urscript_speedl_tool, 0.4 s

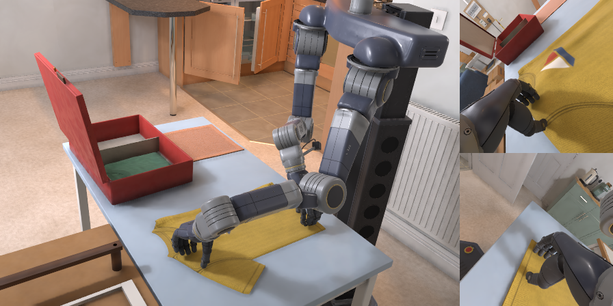R 272 754 1037, 0 100 1, 54 1 -84, 45, tips 15 17 125, 21 77 125, 4 77 126, -13 77 122, -28 79 109. L -34 754 837, 0 100 0, 53 0 -85, 45, tips 15 -17 124, 21 -77 125, 4 -76 125, -12 -77 122, -28 -79 109. Base. Camera 776, 3 48 88, 100 -6 0

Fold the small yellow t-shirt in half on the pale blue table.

speedl(in_tool([0.002, 0.001, 0.015, 0.00, 0.00, 0.00]), a=5) # right
rq_move(136) # right
set_thumb([0.000, 0.000, 0.000]) # right
set_index([0.000, 0.000, 0.000]) # right
set_middle([0.000, 0.000, 0.000]) # right
set_ring([0.000, 0.000, 0.000]) # right
set_little([0.000, 0.000, 0.000]) # right
speedl(in_tool([-0.001, 0.000, 0.015, 0.00, 0.00, 0.00]), a=5) # left
rq_move(135) # left
set_thumb([0.000, 0.000, 0.000]) # left
set_index([0.000, 0.000, 0.000]) # left
set_middle([0.000, 0.000, 0.000]) # left
set_ring([0.000, 0.000, 0.000]) # left
set_little([0.000, 0.000, 0.000]) # left
set_base([0.000, 0.000, 0.000])
